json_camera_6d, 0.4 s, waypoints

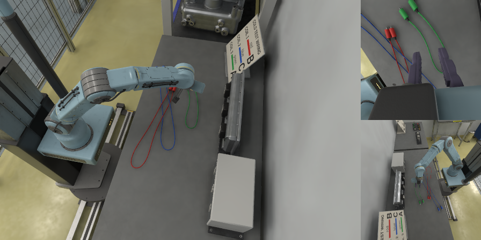R 43 -159 1135, 16 8 98, 92 36 -18, 28. Base. Camera 1061, 0 -51 -86
{"arm": {"position": [0.043, -0.159, 1.135], "rotation": [0.363, -0.932, 0.014, 0.918, 0.355, -0.176], "gripper": 0.028}, "base": [0.000, 0.000, 0.000]}

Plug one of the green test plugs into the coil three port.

{"arm": {"position": [0.068, -0.187, 1.288], "rotation": [-0.021, -0.998, -0.065, 1.000, -0.022, 0.015], "gripper": 0.028}, "base": [0.000, 0.000, 0.000]}
